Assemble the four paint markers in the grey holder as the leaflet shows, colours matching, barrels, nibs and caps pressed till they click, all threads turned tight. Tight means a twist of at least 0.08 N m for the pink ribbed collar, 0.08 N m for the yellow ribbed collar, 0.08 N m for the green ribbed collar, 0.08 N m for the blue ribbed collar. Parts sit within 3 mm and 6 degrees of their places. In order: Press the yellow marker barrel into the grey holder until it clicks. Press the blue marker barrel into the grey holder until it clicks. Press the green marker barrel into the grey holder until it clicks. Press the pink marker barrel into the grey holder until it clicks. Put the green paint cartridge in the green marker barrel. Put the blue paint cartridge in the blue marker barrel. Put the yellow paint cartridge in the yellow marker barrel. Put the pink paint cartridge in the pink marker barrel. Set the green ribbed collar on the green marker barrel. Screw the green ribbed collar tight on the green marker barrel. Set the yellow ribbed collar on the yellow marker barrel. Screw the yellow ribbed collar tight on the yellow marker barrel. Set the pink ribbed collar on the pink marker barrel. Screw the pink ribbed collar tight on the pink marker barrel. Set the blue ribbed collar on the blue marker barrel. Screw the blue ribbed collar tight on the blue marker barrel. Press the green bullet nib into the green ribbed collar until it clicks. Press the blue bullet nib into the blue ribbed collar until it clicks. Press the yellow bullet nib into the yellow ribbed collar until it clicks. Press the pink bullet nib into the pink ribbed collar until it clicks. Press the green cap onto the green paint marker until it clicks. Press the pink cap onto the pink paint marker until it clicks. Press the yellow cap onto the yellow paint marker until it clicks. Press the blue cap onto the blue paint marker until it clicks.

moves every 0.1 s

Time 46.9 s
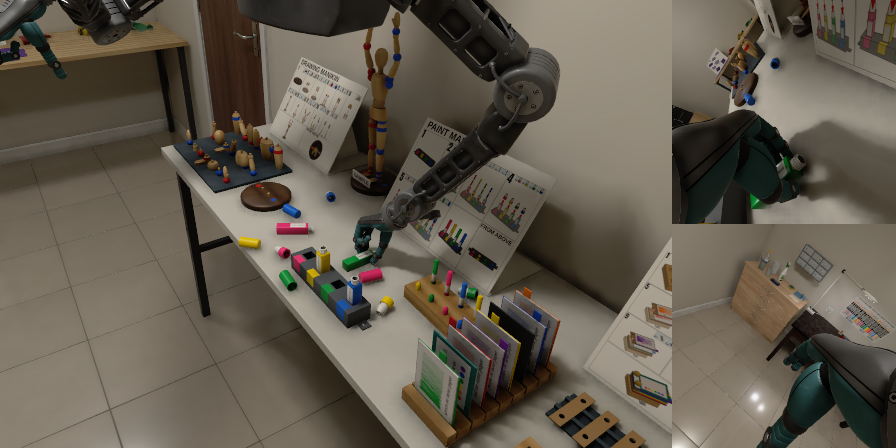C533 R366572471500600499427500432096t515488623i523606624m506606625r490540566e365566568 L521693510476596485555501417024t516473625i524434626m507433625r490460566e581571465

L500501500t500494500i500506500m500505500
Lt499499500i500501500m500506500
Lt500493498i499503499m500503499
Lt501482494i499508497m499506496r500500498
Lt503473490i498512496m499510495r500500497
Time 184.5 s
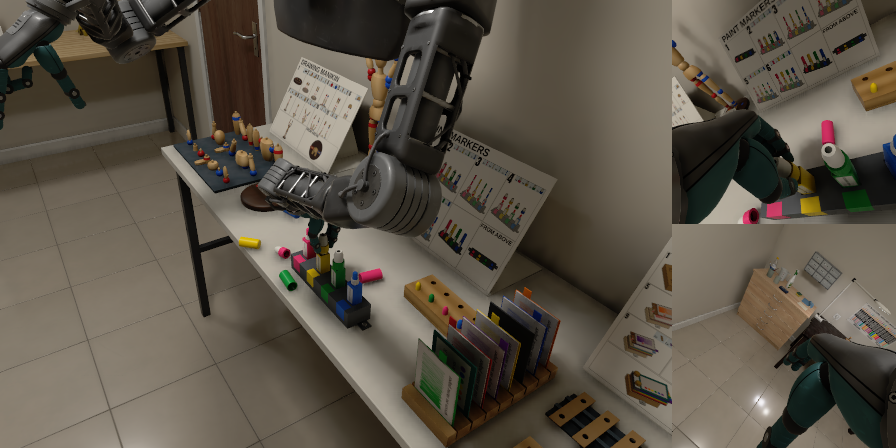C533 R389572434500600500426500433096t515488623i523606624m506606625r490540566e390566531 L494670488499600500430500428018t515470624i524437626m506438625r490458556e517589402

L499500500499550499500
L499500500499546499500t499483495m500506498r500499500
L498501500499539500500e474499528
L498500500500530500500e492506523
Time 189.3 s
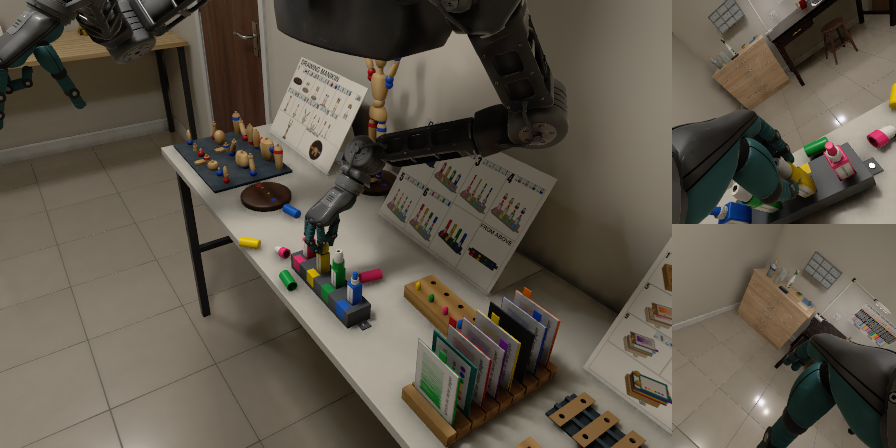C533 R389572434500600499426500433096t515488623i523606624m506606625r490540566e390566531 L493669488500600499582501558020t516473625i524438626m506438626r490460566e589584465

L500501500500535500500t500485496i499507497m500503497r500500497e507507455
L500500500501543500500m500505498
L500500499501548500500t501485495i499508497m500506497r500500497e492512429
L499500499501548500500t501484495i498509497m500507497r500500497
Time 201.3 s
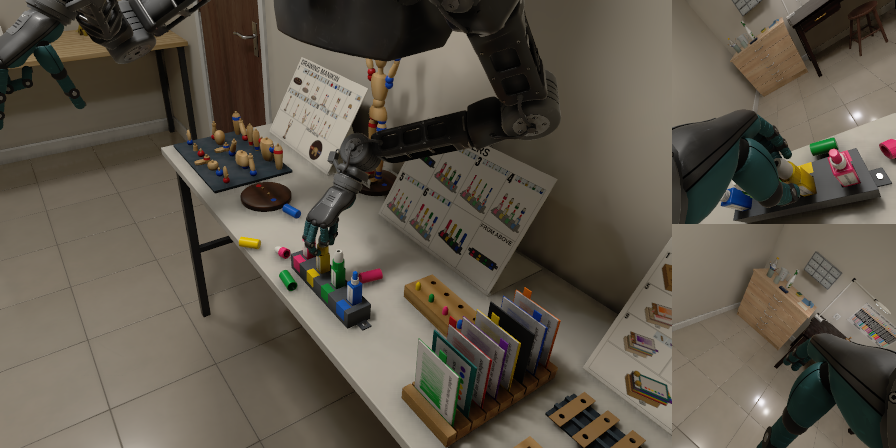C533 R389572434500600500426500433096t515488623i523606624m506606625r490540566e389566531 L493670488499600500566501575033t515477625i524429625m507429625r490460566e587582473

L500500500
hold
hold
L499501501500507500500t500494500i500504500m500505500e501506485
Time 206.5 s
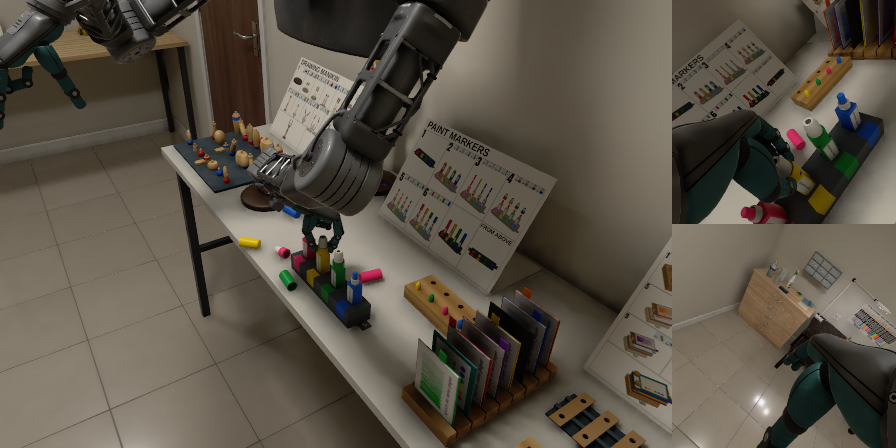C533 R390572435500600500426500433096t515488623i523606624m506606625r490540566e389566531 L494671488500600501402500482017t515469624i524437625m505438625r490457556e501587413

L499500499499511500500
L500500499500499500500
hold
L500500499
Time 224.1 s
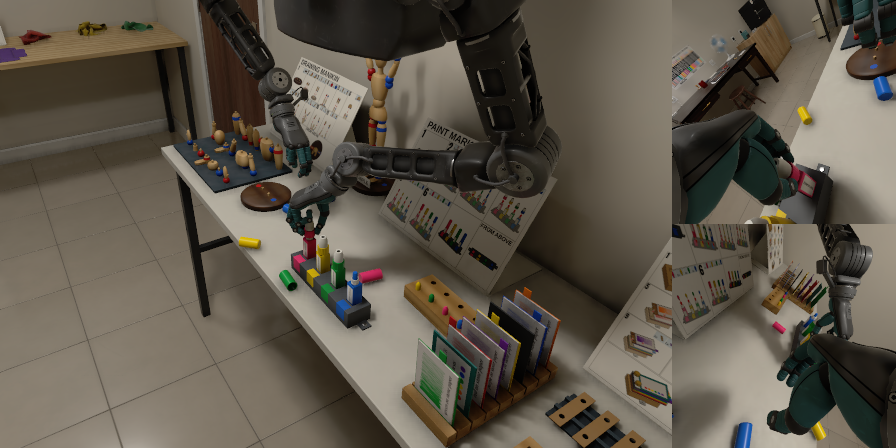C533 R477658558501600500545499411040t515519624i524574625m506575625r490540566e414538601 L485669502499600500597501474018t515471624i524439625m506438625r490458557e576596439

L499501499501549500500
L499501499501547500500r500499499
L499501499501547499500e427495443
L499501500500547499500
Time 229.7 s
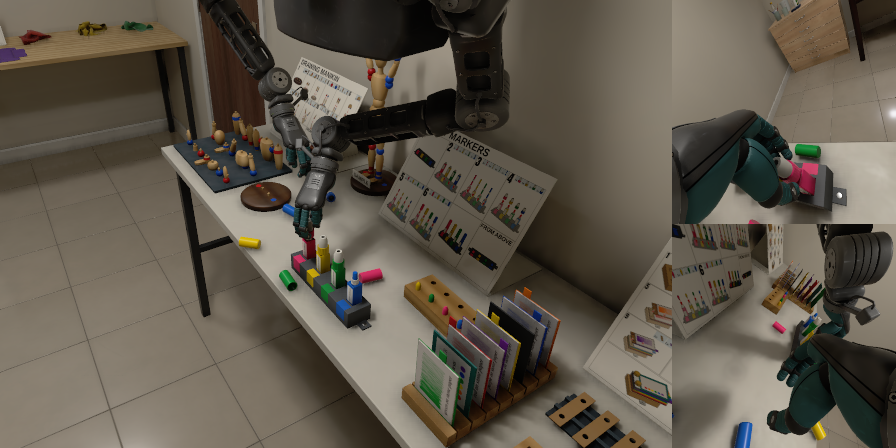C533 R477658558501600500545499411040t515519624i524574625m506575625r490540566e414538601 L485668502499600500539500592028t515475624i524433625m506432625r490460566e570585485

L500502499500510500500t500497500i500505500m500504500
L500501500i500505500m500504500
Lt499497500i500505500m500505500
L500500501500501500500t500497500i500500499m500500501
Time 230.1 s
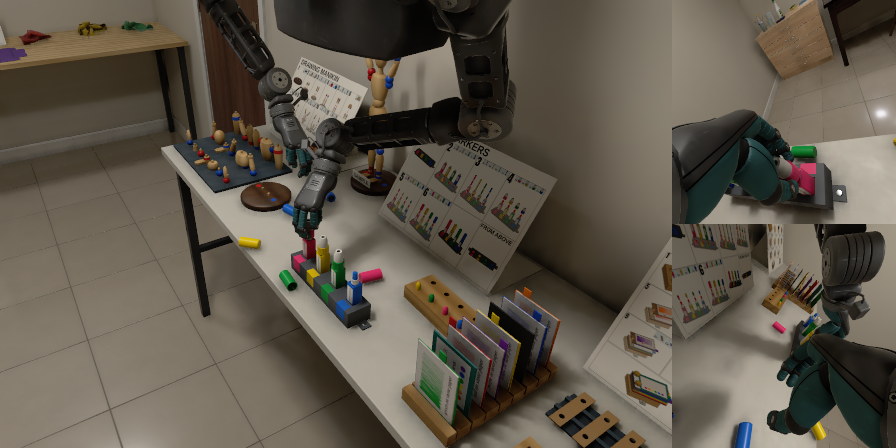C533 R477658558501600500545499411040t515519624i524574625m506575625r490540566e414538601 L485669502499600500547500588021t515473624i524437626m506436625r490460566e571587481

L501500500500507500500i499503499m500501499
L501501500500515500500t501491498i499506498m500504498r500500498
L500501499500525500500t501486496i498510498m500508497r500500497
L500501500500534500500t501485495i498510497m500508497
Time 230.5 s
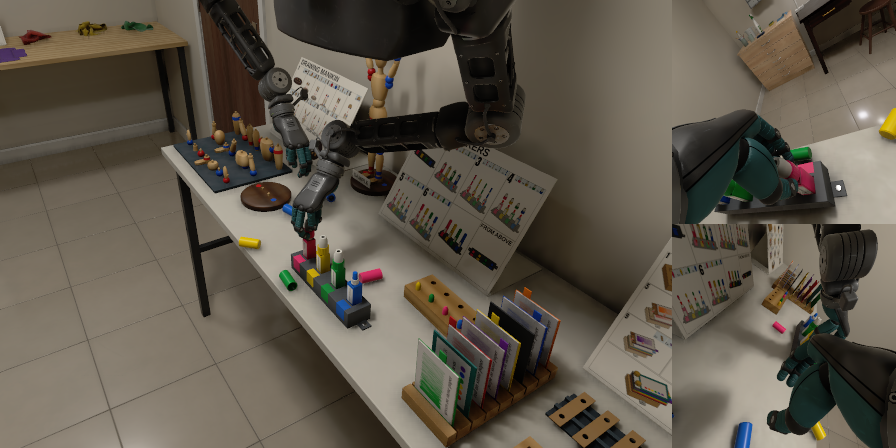C533 R477658558501600500545499411040t515519624i524574625m506575625r490540566e414538601 L485669502499600500565500576019t516471624i524438625m506437625r490460564e575589475

L501501500500543500500t501484495i498510497m499508497r500500497
L501501500501548500500r500500497
L501501500501550500500
L500501499500551500500r500500497
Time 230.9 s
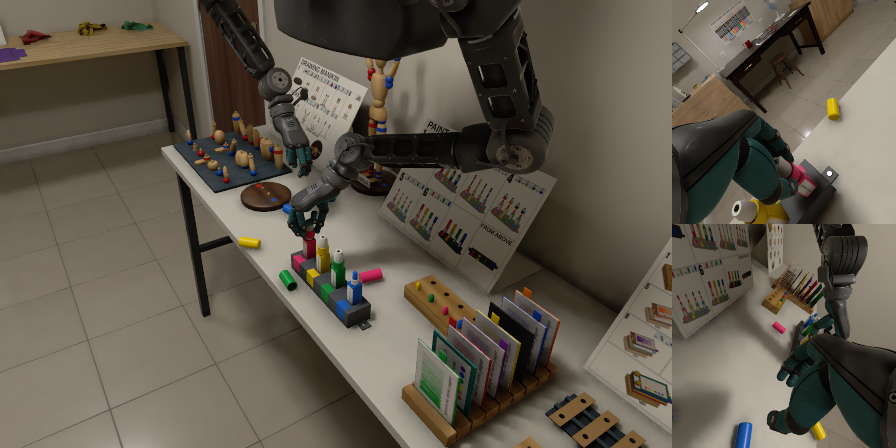C533 R477658558501600500545499411040t515519624i524574625m506575625r490540566e414538601 L485669502499600500599501516018t516471624i524438625m505438625r490460561e581592455

L500501499500551500500e480515430
L500501499501551500500r500499497
L499501499501549500500
L499501500501547499500e438503434
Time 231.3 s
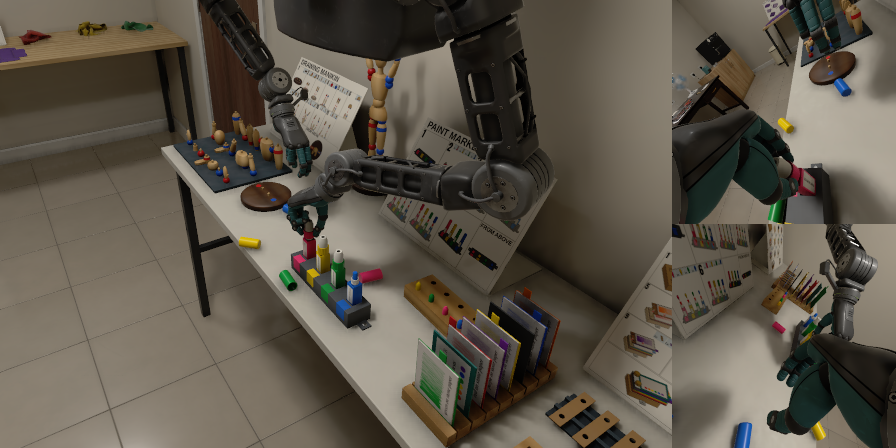C533 R477658557501600500545499411040t515519624i524574625m506575625r490540566e413538601 L485669502498600500583501444018t516471624i523438625m505438625r490459557e567598426

L500501500501547499500t500484495r500499499
L499501499500547499500
L500501499500547499500
L499501499500549498500t499484495r499499499
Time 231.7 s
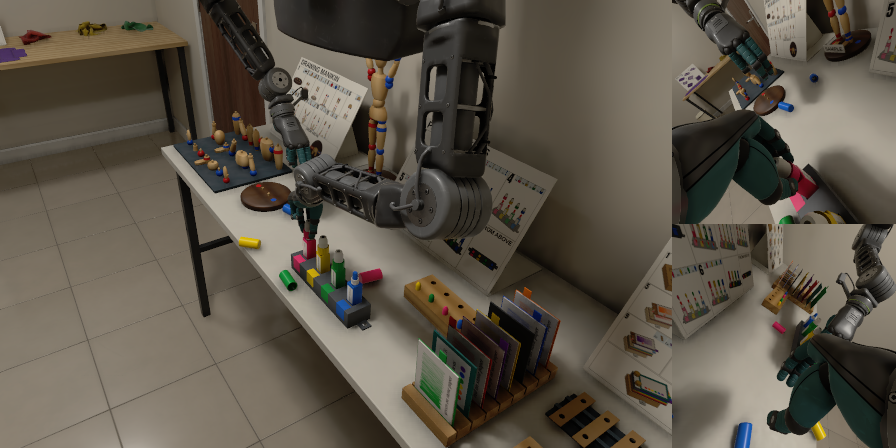C533 R477658558501600500545499411040t515519624i524574625m506575625r490540566e414538601 L485669502498600500526501403018t516471624i523438625m505438625r490458556e535594405

L499501499500551498500
L499501499500551499500e431480510
L499501500500551499500e450489523
L499501500499552499500e462496533
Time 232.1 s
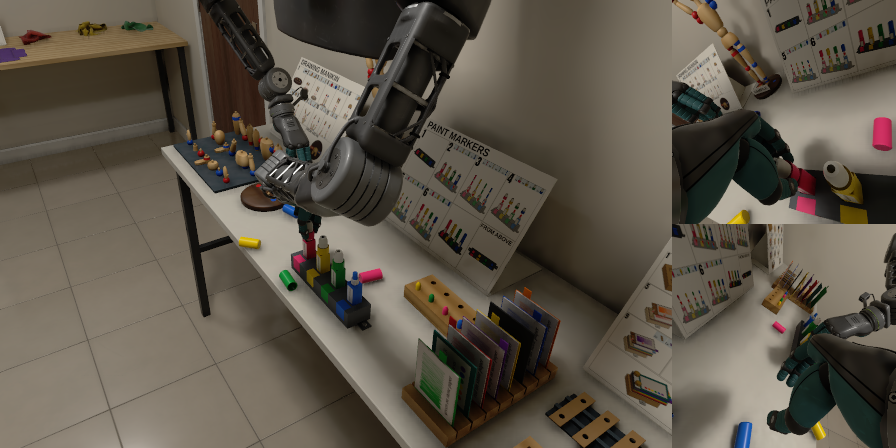C533 R477658558501600500545499411040t515519624i524574625m506575625r490540566e414538601 L485670501498600501452500412017t515471624i523438625m505438625r489457556e505586407

L499501500499549499500e479506538
L499501501499543499500e495514539
L500501501499535499500e503515536
L499500500499527499500e505511529
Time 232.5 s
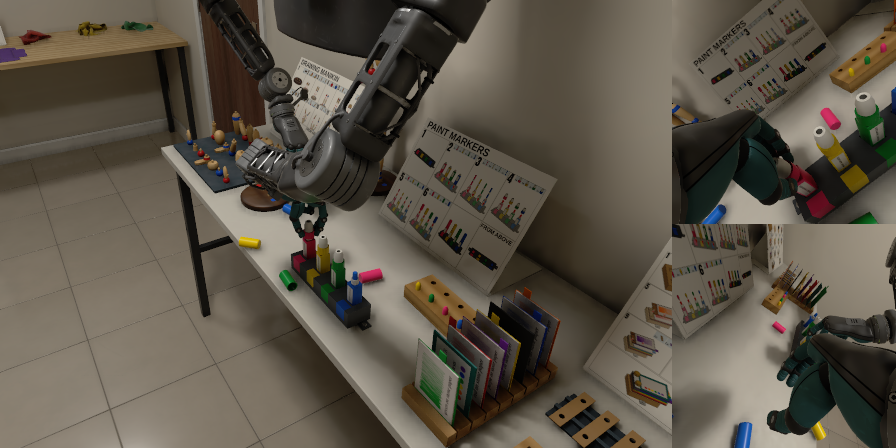C533 R477658558501600500545499411040t515519624i524574625m506575625r490540566e413538601 L485670502499600501409500459017t515471624i524438625m505438625r489457556e501590422

L499500500499517500500e504507520
L499501500499507500500
hold
Lt499486496i499509498m501506498
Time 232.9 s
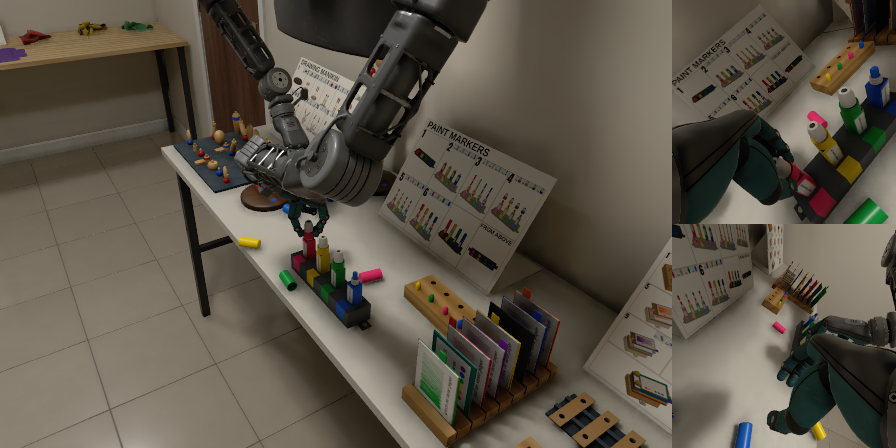C533 R477658558501600500545499411040t515519624i524574625m506575625r490540566e414538601 L485670501500600501404500473017t515471624i524438625m505438625r489457556e502592427

Lt499484496
L500500501499502500500t500492498i499505499m500503499
L499500501499505500500t501500500i499500500m499500500e500501505
L499500501500500500500t501502500i499497500m499498500e508505503
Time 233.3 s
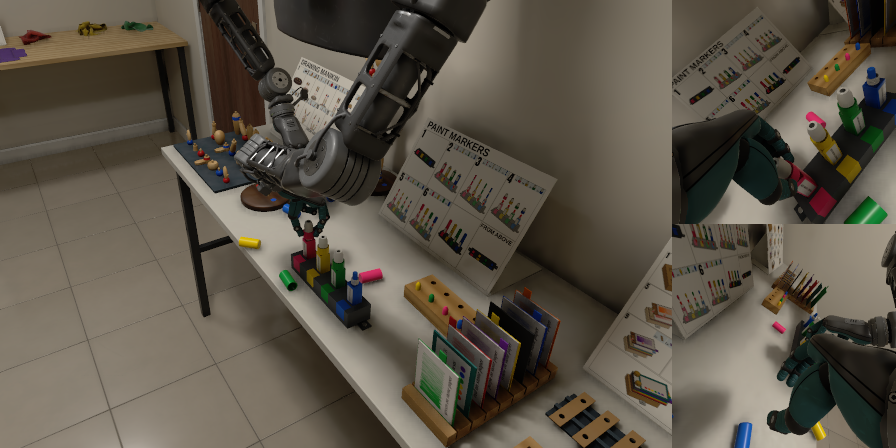C533 R477658558501600500545499411040t515519624i524574625m506575625r490540566e414538601 L485670501500600500403500477019t515472624i524437626m506437625r489457556e502592428

L500499500500490501500t500504500i500496500m499496500e511505494
L500499499500479501500t500506500i500492499m500493500r500501502
L500499500500469500500t500506500i500493499m501493500r501502506
L501499500500460500500t500502500m501496500r501503507
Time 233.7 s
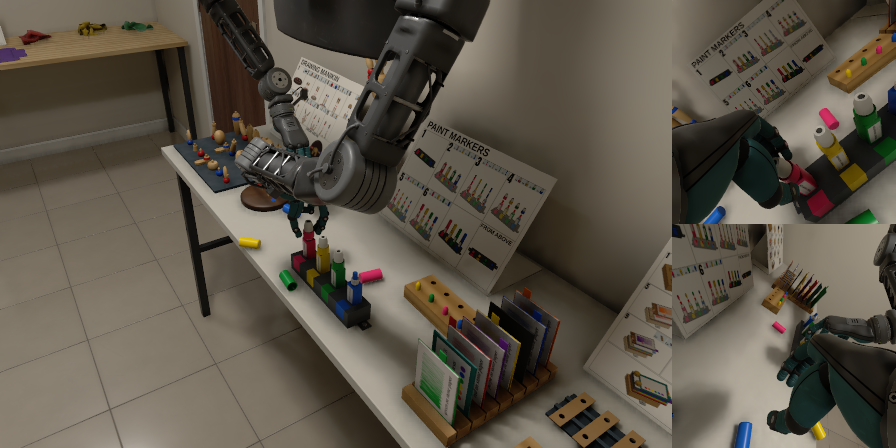C533 R477658558501600500545499411040t515519624i524574625m506575625r490540566e414538601 L485669502499600500414500450032t515477624i524430625m506430625r490458558e510595423

L501499500500452500500i500499500r501502506
L501499499500448500500r500500504
L501499500500446500500r500500503
L500500501500446501500
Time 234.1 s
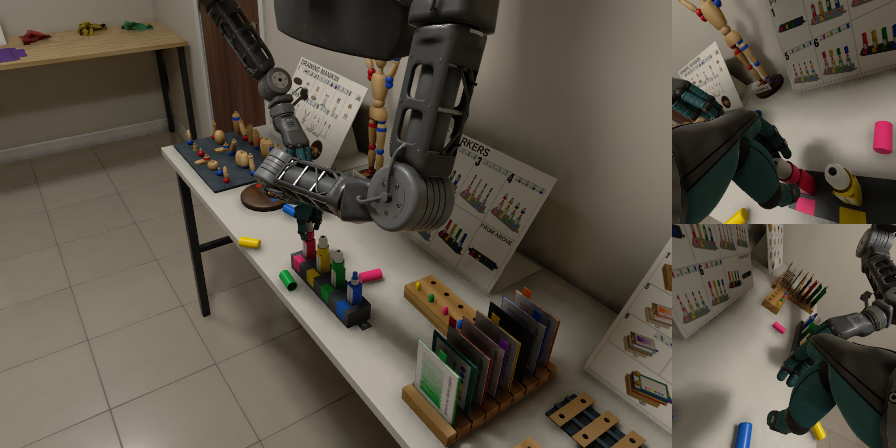C533 R477658557501600500545499411040t515519624i524574625m506575625r490540566e414538601 L485669501500600499473499404033t515477624i523429625m506429625r490460565e531598414

L500500501501447501500
L501500501501448501500
L501500501500449501500e570499535
L501500502500451501500
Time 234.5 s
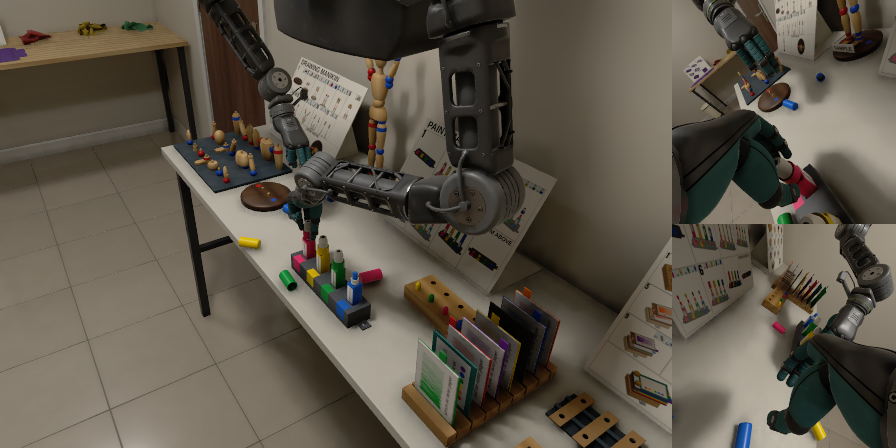C533 R477658557501600500545499411040t515519624i524574625m506575625r490540566e414538601 L485669501500600501541500409033t515477624i524429625m506429625r490460566e560599421

L501500501499452501500
L499499501499453501500
L500499502499454501500
L500501501499455501500
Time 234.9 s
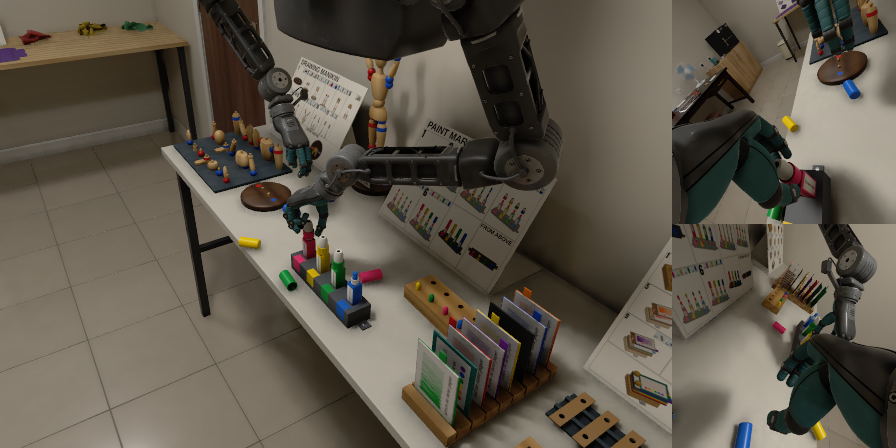C533 R477658558501600500545499411040t515519624i524574625m506575625r490540566e414538601 L485668502499600501594501466033t515477624i524429625m506429625r490460566e583592451

L501501501499456500500
L502501501498458500500
L502500501498460500500e488462571
L501500502499461499500e484484536
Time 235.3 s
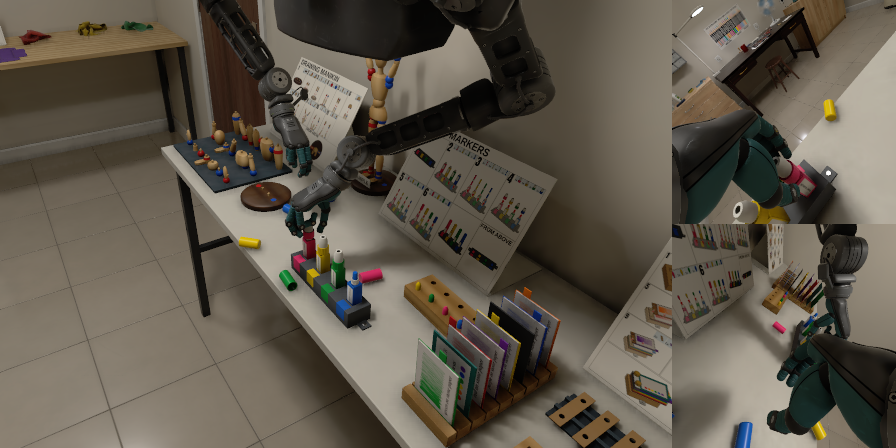C533 R477658558501600500545500411040t515519624i524574625m506575625r490540566e414538601 L485669502499600501596501529033t515477624i524429625m506429625r490460566e585575487

L498500500499460500500e482505509
L498499500499460500500e480516498
L499499500499460500500e476520495
L499500500500463500500e474520495
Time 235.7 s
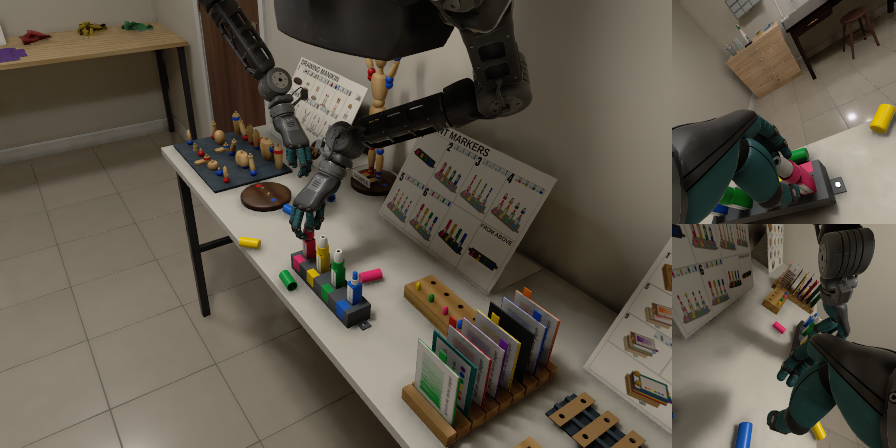C533 R477658558501600500545499411040t515519624i524574625m506575625r490540566e414538601 L485669501499600500563501578033t515477624i524429625m506429625r490460566e577579488

L499500501500471500500e477516495
L499500501500480499500e482512496
L500500501500490499500
hold
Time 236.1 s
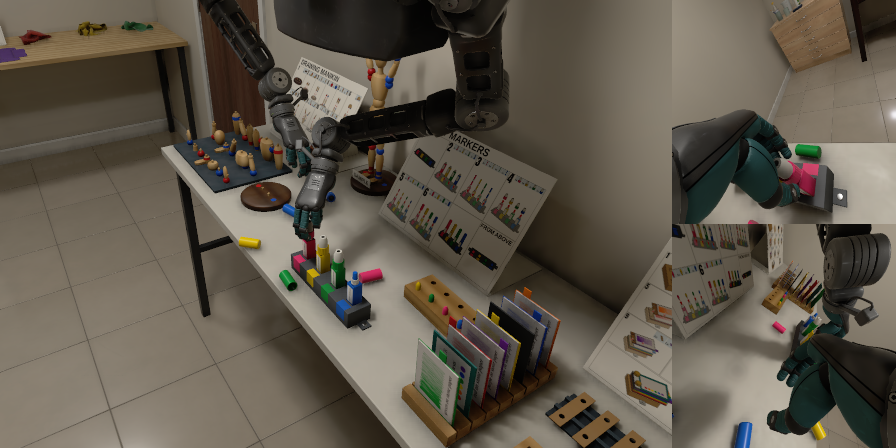C533 R477658558501600500545499411040t515519624i524574625m506575625r490540566e414538601 L485669501499600500535501594033t515477624i524429625m506429625r490460566e569585487

hold
hold
L499501500500507500500t500496500i500504500m500505500e503507488
L500503500500513500500e506512478
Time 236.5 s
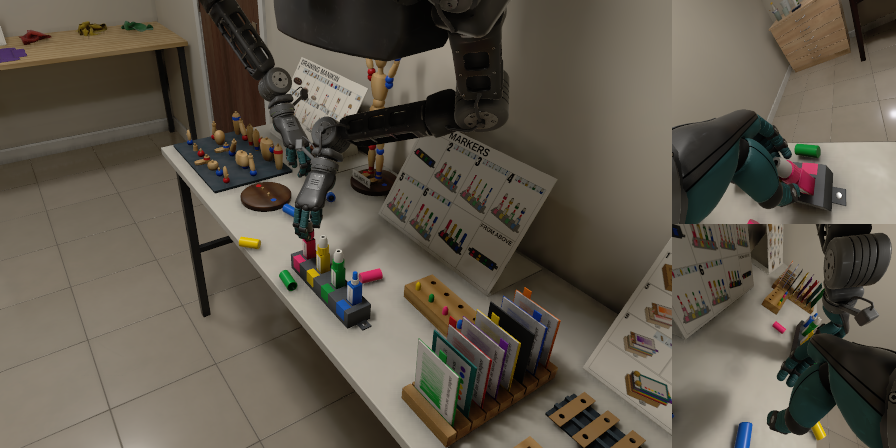C533 R477658558501600500545499411040t515519624i524574625m506575625r490540566e413538601 L485669502499600500539501592032t515477624i524430625m506430625r490460566e570586485

L501502499500510500500t500496500i500504500m500505500
Lt500497500i500504500m500505500
Lt500497500i500504500m500505500
L500501500500501500500t500497500i500504500m501500500
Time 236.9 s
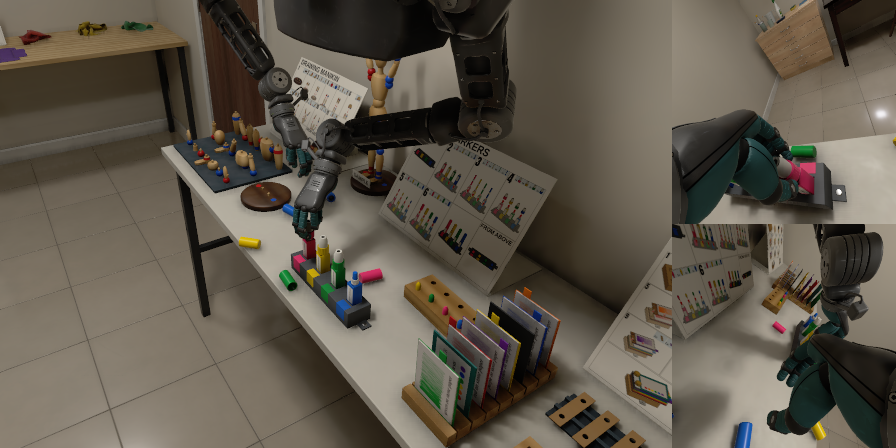C533 R477658558501600500545499411040t515519624i524574625m506575625r490540566e413538601 L485669502499600500547501588022t515472624i524435625m506436626r490460566e571588481

L500501500500508500500t500496500i500505500m500499499
L500501500500517500500t500498500i500501500m500503499
L500501500500526500500t500492498i499504499m499507498r500499498
L500501500500535500500t501489497i499505498m500508498r500500497e517508464
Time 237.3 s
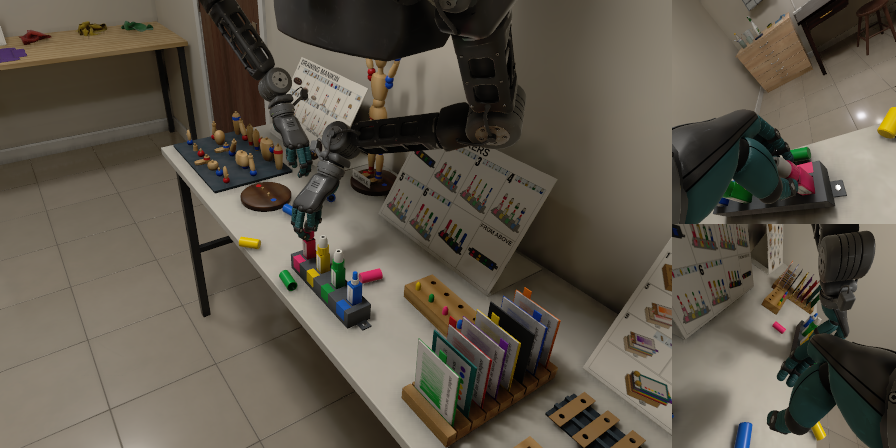C533 R477658558501600500545499411040t515519624i524574625m506575625r490540566e413538601 L485669502499600500567501575020t515471624i524436626m506437625r490460565e575589475

L501501500500543499500t501487496i499506498r500500497
L501501499500548499500t501486496i499506498m500508497r500500497
L500501500501550500500t501485496i499507498m500509497r500500497
L500501500501551500500r500500497
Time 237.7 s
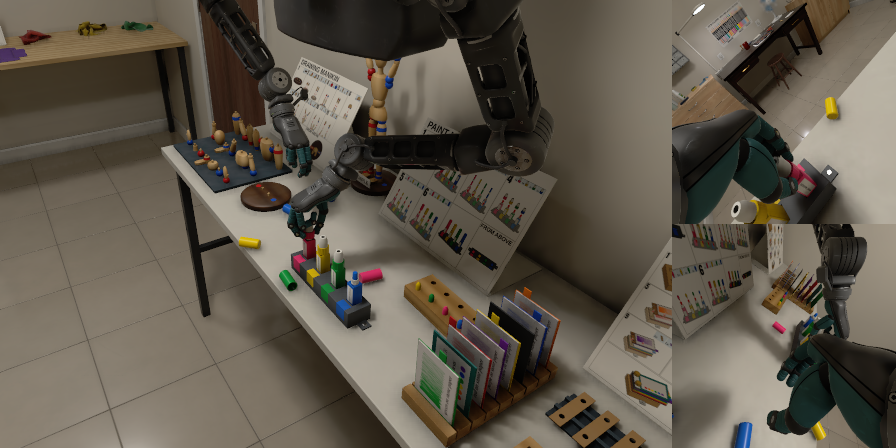C533 R477658558501600500545499411040t515519624i524574625m506575625r490540566e414538601 L485670502500600500599500514018t516470624i524437625m506437625r490460561e580593454

L500501499501551500500t501485495r500500497e479513430
L500501500501551500500r500499497
L499501500501549500500
L499501500501547499500
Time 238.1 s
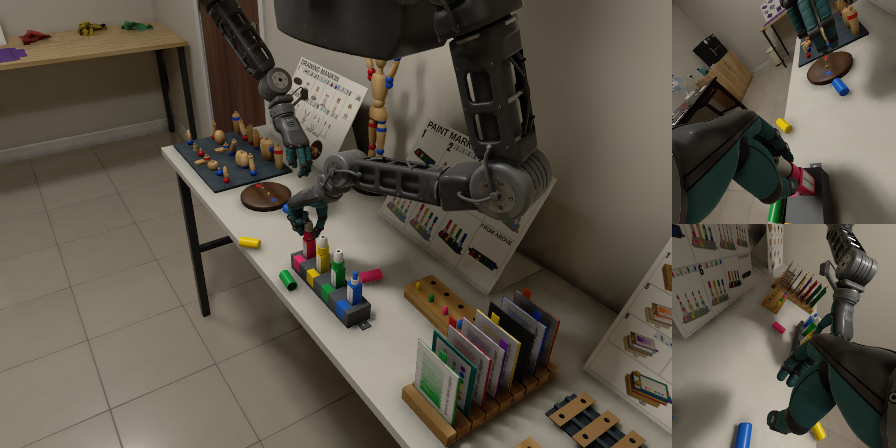C533 R477658557501600500545499411040t515519624i524574625m506575625r490540566e414538601 L485670502499600500581501442018t516470624i524437625m507437625r490459557e566598425

L500501500501546499500m499508497r500499499e428497442
L500501500500547499500
L500501499500548499500
L499501499500550499500r499499499
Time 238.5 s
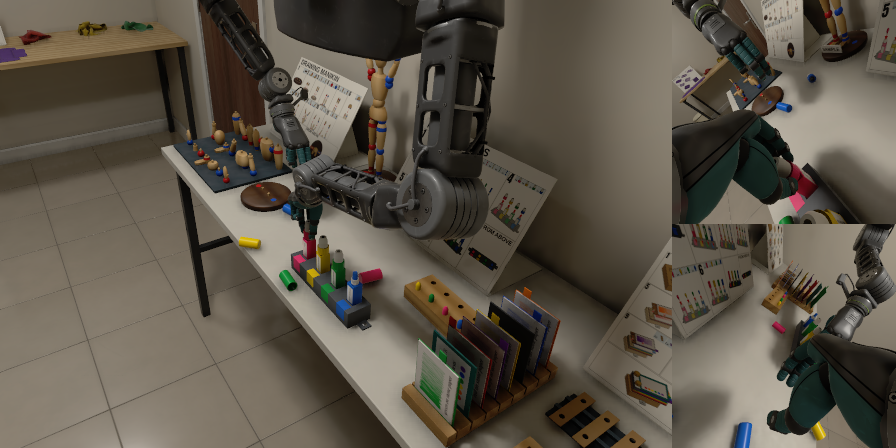C533 R477658558500600500545499411040t515519624i524574625m506575625r490540566e414538601 L485670502498600500524500403018t516470624i524437625m506438625r490458557e533594405

L499501499500551498500e418476496
L499501499500551498500e436482513
L499501500500551499500
L499501500499551499500e464498534
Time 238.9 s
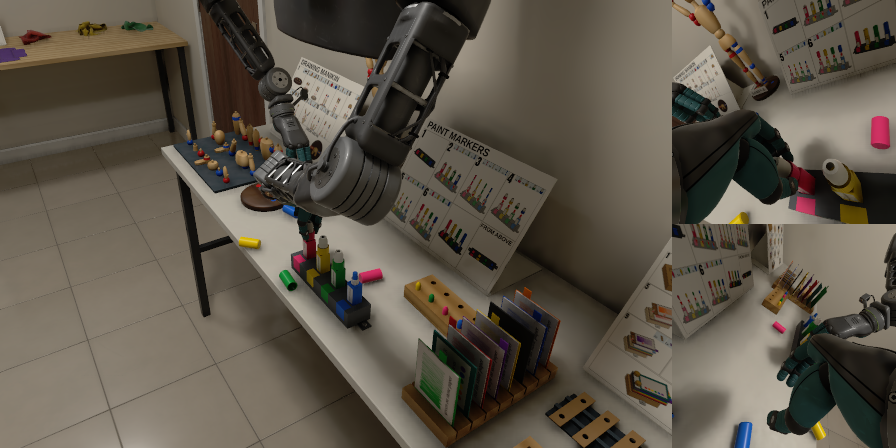C533 R477658558501600500545499411040t515519624i524574625m506575625r490540566e414538601 L485670501499600501450500413018t516470624i524437625m506438625r489457556e505586408

L499501501499548499500e482508539
L500501501499543499500e495513539
L499500500499535499500e502513535
L499500501499526499500t499485496e504511528
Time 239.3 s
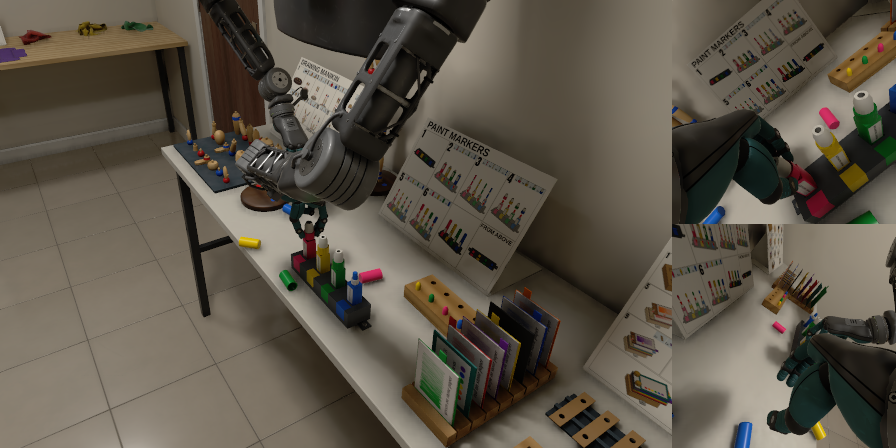C533 R477658558501600500545499411040t515519624i524574625m506575625r490540566e414538601 L485670501499600501411500455018t516470624i524437625m506438625r489457556e501590423

L499501501499516500500e503507519
hold
hold
L500500500499500500500
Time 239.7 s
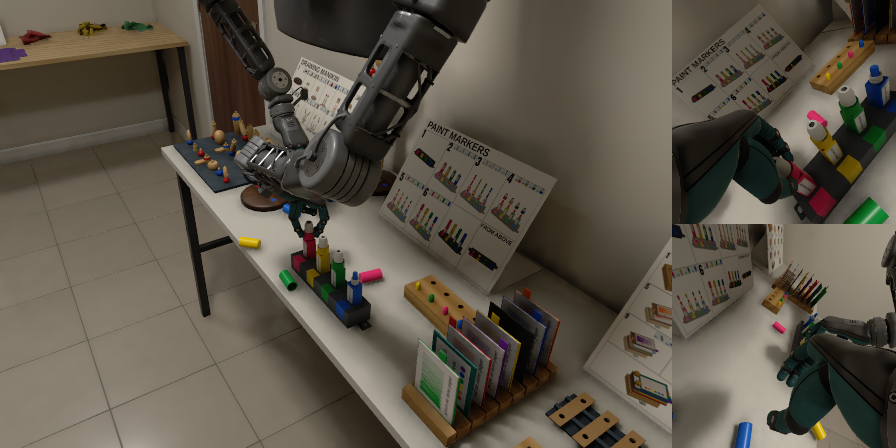C533 R477658558501600500545499411040t515519624i524574625m506575625r490540566e414538601 L485670502500600501404500474018t516470624i524437625m506438625r489457556e502592427

hold
hold
Lt499490497i499504498m500505498e490494499
Le484490497
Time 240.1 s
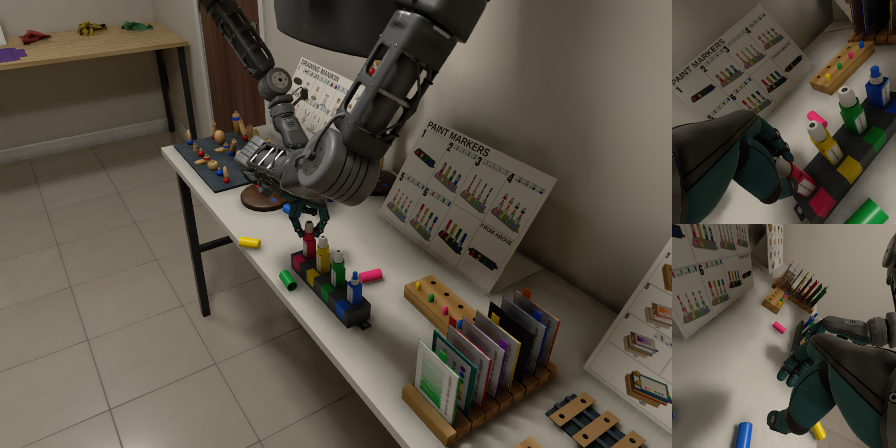C533 R477658558501600500545499411040t515519624i524574625m506575625r490540566e414538601 L485670502500600500404500474018t516470624i524437625m506438625r489457556e500591427

L499500500500502500500t499494498i500502499m500503499
L499499501500504500500t500499500i500501500m500501500
L499499501500501500500t500502500i500498500m500499500e504503503
L499499500500492500500t500504500i500496500m500496500e515508497
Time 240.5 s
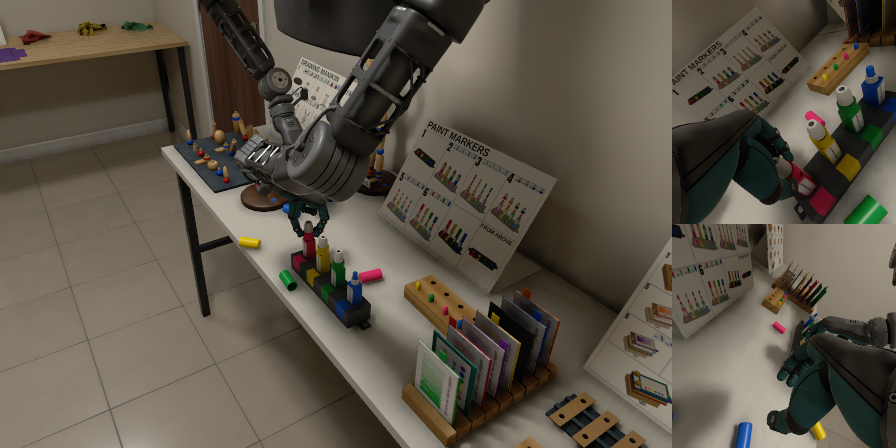C533 R477658558501600500545499411040t515519624i524574625m506575625r490540566e414538601 L485670502500600500403500476021t516472624i524435625m506436626r489457556e498589427

L500499500500480500500t500507500i500493500m500492499r500501502
L500499499500469501500t500506500r500501505e522506478
L501499499500461501500t500503500m500496500
L501499499500453500500r501501505
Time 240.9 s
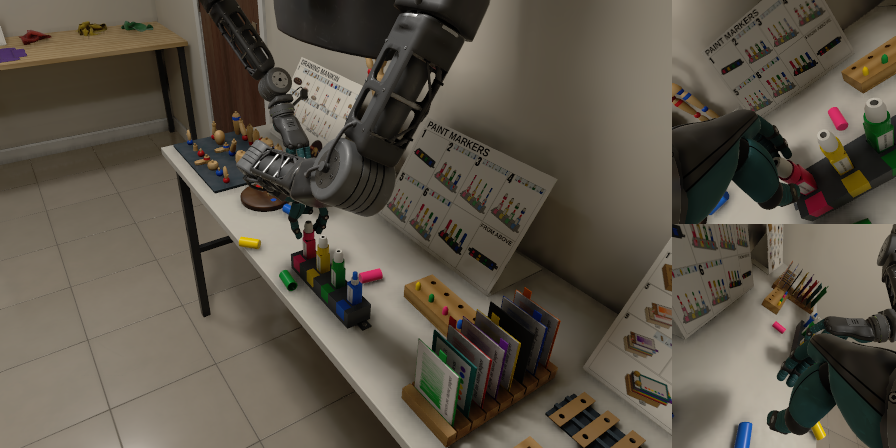C533 R477658558501600500545499411040t515519624i524574625m506575625r490540566e414538601 L485670501499600500422499438034t515478624i524429625m506429625r489458560e509593419

L501499500500448500500r501501505
L501499500500447500500r500501505
L501500500501446501500r500501503
L501500501500446501500
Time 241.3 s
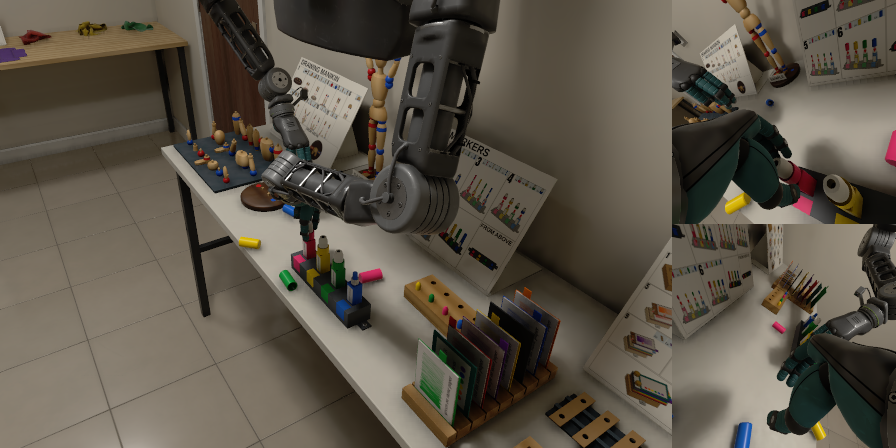C533 R477658558501600500545499411040t515519624i524574625m506575625r490540566e414538601 L485669501500600500491500400034t515478624i524429625m506429625r490460566e532596410

L501500501500448501500e571507518
L500500502500449501500
L501500501500451501500
L501500501500452501500
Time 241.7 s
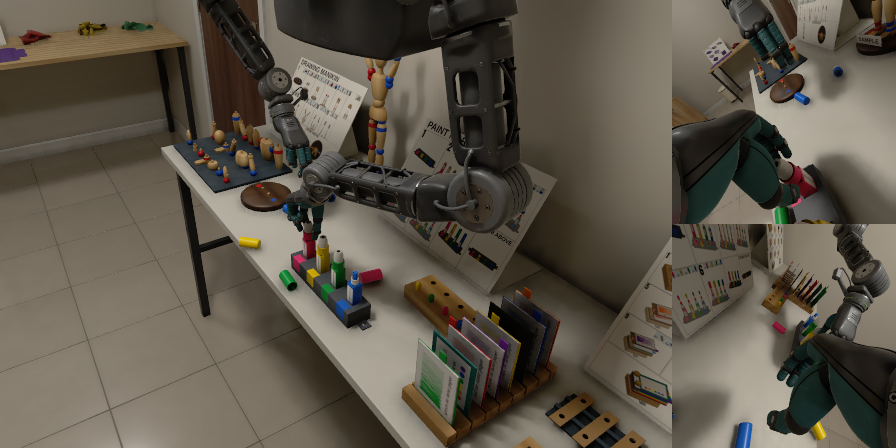C533 R477658558501600500545499411040t515519624i524574625m506575625r490540566e414538601 L485669502500600501563500422034t515478624i524428625m506429625r490460566e562598422

L501500501499453501500
L501500502499453501500
L500500501499453501500
L501501500498453500500
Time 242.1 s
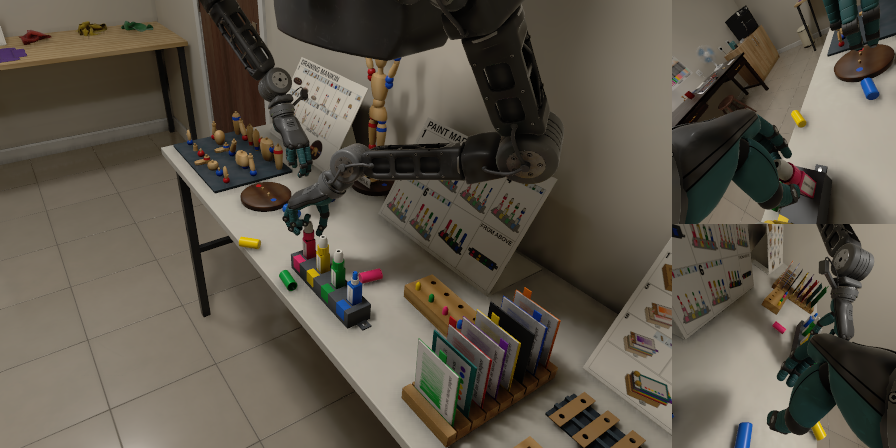C533 R477658558501600500545499411040t515519624i524574625m506575625r490540566e414538601 L484669501499600501598501482034t515478624i524428625m506429625r490460566e584591455

L502501501498453500500e507465585
L502501502499453500500
L500500501499451500500e480487543
L499499501499451500500e473507516
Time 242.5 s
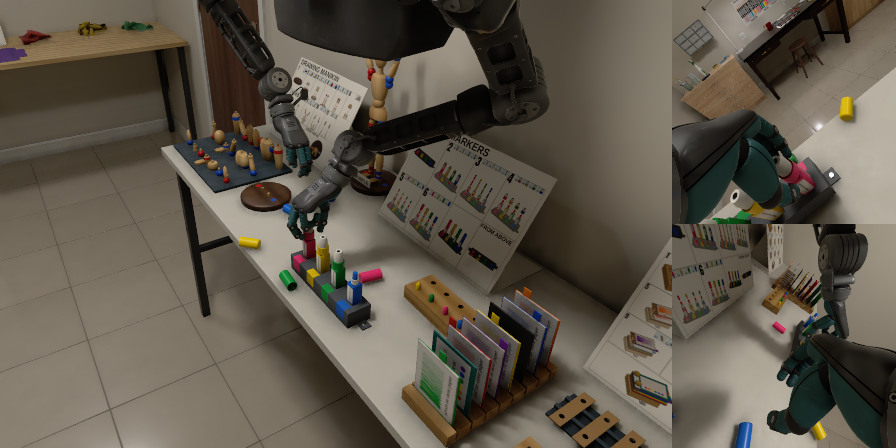C533 R477658558501600500545499411040t515519624i524574625m506575625r490540566e414538601 L485669502500600501586499551034t515478624i524428625m506429625r490460566e583579483

L497499499498455500500e469518502
L498499500498461500500e469519499
L499499501499470500500e473515497
L500500501500480499500e480510497
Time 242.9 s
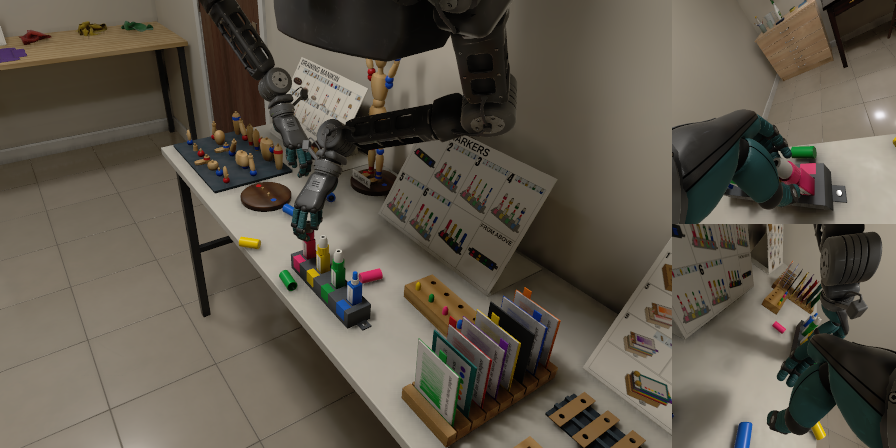C533 R477658558501600500545499411040t515519624i524574625m506575625r490540566e414538601 L485669501498600500544501590034t515478624i524428625m506429625r490460566e571586483

L500500501500490499500
hold
hold
hold
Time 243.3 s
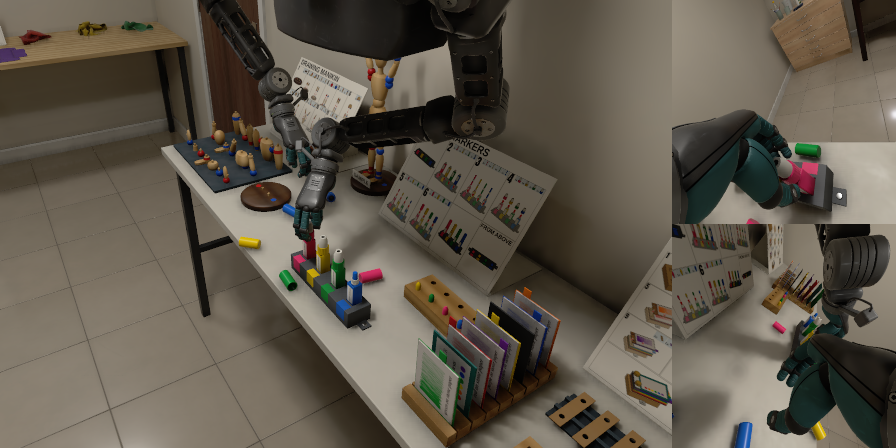C533 R477658558501600500545499411040t515519624i524574625m506575625r490540566e414538601 L485669502499600500535501594034t515478624i524428625m506429625r490460566e568587483

L499501500500507500500t500496500i500504500m501505500e502507487
L500502500500513500500e503512477
L501502499500509499500t500496500i500504500m500505500
L500501500500503500500t500497500i500504500m500505500
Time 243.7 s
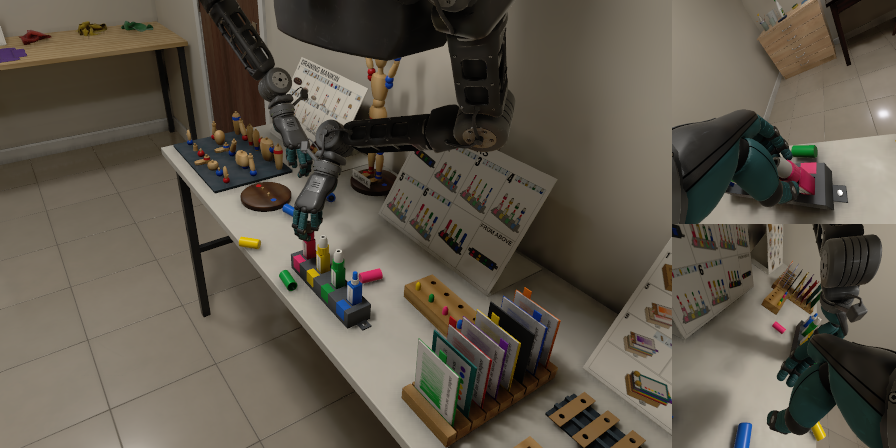C533 R477658557501600500545499411040t515519624i524574625m506575625r490540566e414538601 L485670501500600500546501589026t516474624i524432625m507434625r490460566e569590477

Lt499497500i500504500m500505500
L500500500500502500500t499497500i500504500m500500499
L500500501500508500500t500496500i500504500m500499499
L500500501500516500500t500498500i499500500m500503499
